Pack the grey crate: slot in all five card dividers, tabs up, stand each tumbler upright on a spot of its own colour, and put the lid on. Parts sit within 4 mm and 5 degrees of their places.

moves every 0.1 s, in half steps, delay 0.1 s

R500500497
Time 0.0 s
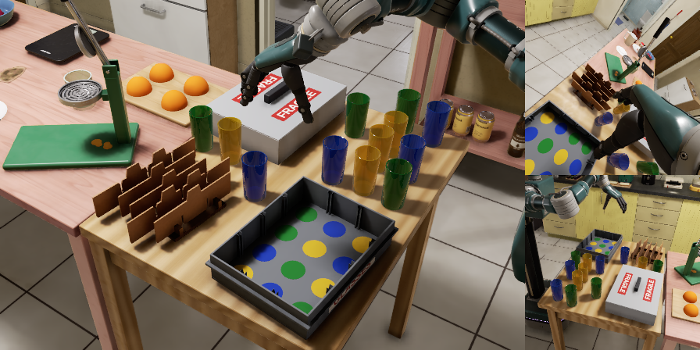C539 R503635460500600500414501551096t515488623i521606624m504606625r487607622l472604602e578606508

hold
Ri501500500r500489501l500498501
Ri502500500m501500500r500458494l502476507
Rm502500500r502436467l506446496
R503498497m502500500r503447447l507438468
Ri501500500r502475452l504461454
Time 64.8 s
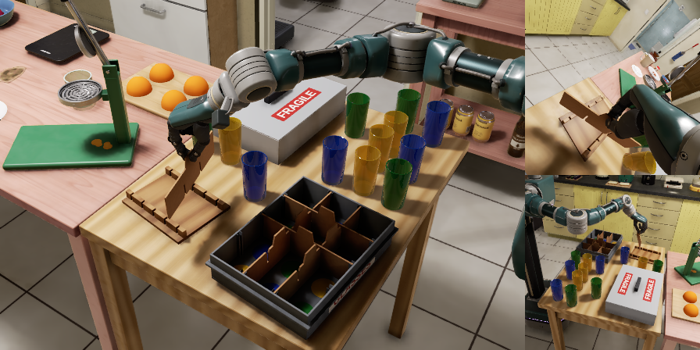C539 R464670472492600506403491524000t515540623i517552625m506552624r490540562l479538555e566631500

R551492449501462499500
R550494448500462500500
R550494448500462500500
R551496449501462499500e524500518
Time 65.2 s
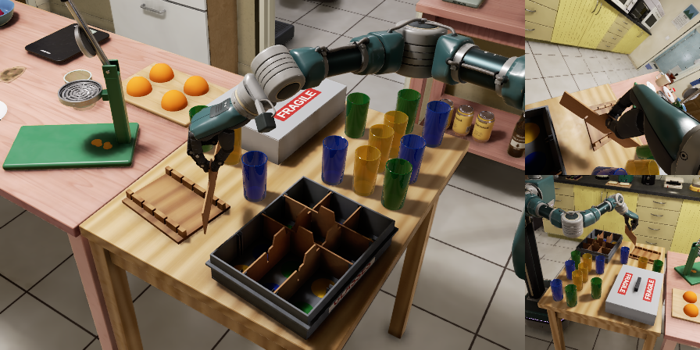C539 R475669462492600504400492497000t515540623i517552625m506552624r490540562l479538555e573632505

R551496449503462500500e523498517
R551498449503462500500e520500514
R551498447501460499500e517504511
R551498449501462499500e516504510
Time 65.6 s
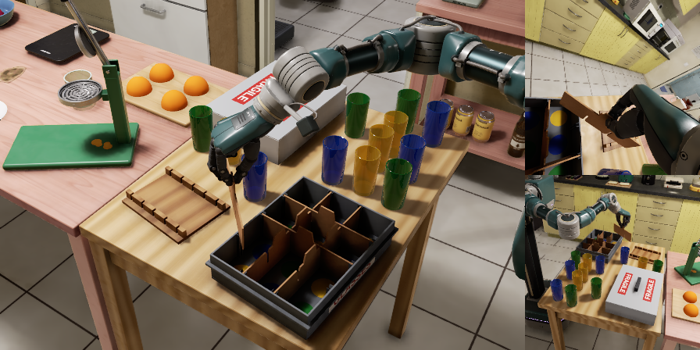C539 R485668451490599503405492469000t515540623i517552625m506552624r490540562l479538555e577631508

R551500449500462500500e514504508
R550502448500462500500e509502505
R550504448500462500500
R551504449501462501500
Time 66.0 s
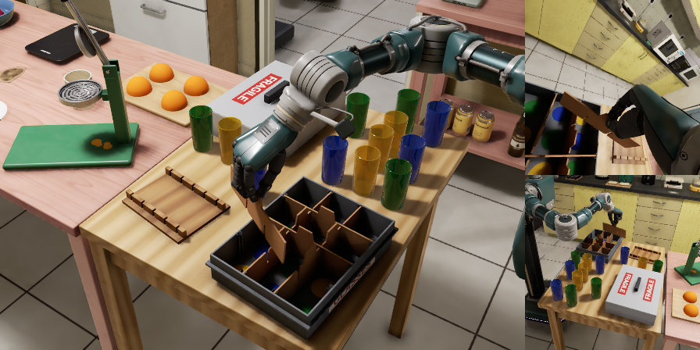C539 R496668441490599501417492444000t515540623i517552625m506552624r490540562l479538555e580632510

R549508452501464501500
R537516461501472499500
R526520473501480499500
R514514486
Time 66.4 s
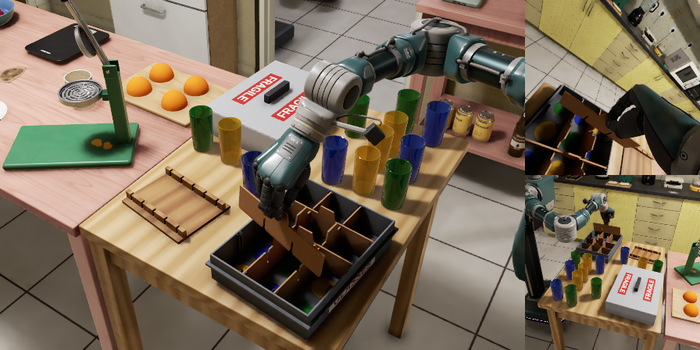C539 R505670432489599500434492426000t515540623i517552625m506552624r490540562l479538555e580634510

R506504494500496500500
hold
hold
R499502496499496499500
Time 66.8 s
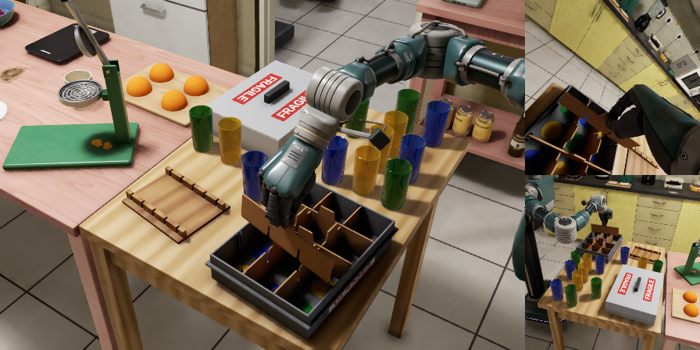C539 R507672430489599499437493422000t515540623i517552625m506552624r490540562l479538555e580635510

R496504496497492497500
R496506496496490496500
R496506496496490496500
R499506496
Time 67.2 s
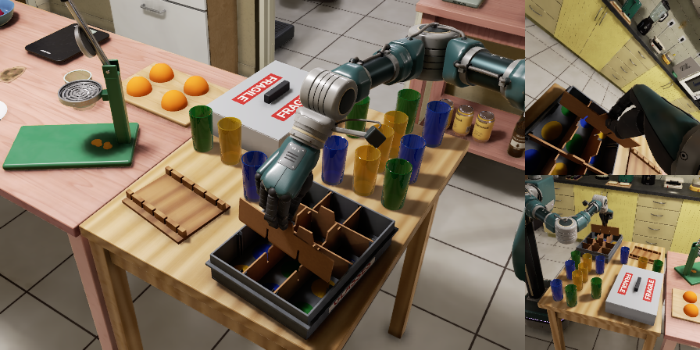C539 R506673430491600497441492420000t515540623i517552625m506552624r490540562l479538555e580636509

R500506497501498499500
R501508499
R500510497
R500514497
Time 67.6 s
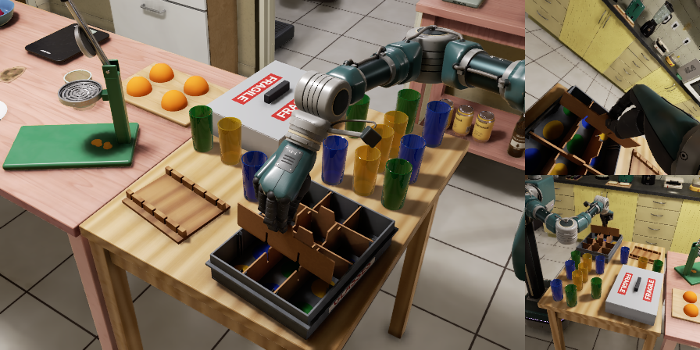C539 R506674430493600496443493418000t515540623i517552625m506552624r490540562l479538555e579637509

R501516496
R504514496
R506512494
R504510496499500499500
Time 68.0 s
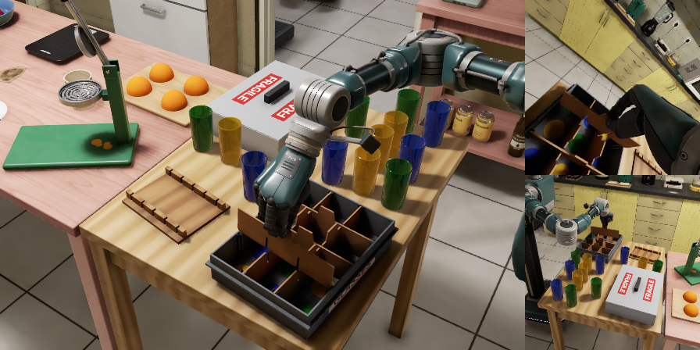C539 R506677429493600496443493418000t515540623i517552625m506552624r490540562l479538555e580639508

R499510499496500496500
R496510501494500494500
R494512503494500494500
R497508500497500494500
